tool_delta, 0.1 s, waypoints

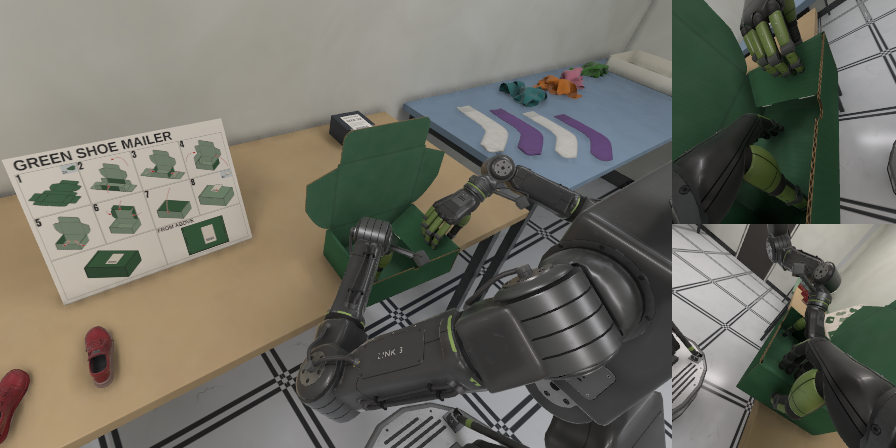R 343 669 723, -17 98 -12, -82 -20 -54, 37, tips 14 22 124, 21 74 125, 5 73 125, -13 72 122, -28 73 109. L 193 720 665, 0 100 2, -42 2 -91, 96, tips 15 12 123, 21 -106 124, 4 -106 126, -12 -107 122, -28 -103 103. Base. Camera 1516, 8 66 75, 99 -12 0

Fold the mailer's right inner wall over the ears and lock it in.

R497498514510500500499t500500501i500498501m500501500r500500500l500500500 L501503508495501500500t500500500i500500500m500506502r500501500l500498499 B500500500
